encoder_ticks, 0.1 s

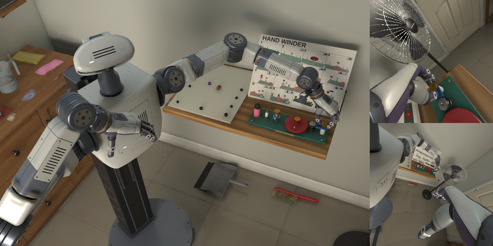R joints -67 130 126 118 -49 89 -172, 300 -117 458, -1 0 -100, 18 98 0, 96, tips 15 -12 123, 21 106 124, 4 106 125, -13 107 122, -28 104 102. L joints 34 87 -46 74 91 -40 -1, 505 667 68, 0 1 -100, -97 -22 0, 18, tips 14 -29 124, 24 -63 126, 5 -62 125, -10 -40 59, -21 -40 54. Torso joints 694. Base. Camera 935 -439 1186, -55 46 -70, 70 71 -9
1291,3524,3483,3392,1496,3056,88,96,15,-12,123,21,106,124,4,106,125,-13,107,122,-28,104,102,2432,3033,1523,2894,3078,1590,2039,18,14,-29,124,24,-63,126,5,-62,125,-10,-40,59,-21,-40,54,694,0,0,2048

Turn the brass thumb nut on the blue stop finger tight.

1291,3523,3483,3393,1497,3056,89,96,15,-12,123,21,106,124,4,106,125,-13,107,122,-28,104,102,2446,2989,1564,2781,3286,1491,1634,3,16,-41,121,22,-52,123,5,-56,123,-10,-41,57,-21,-41,52,694,0,0,2048
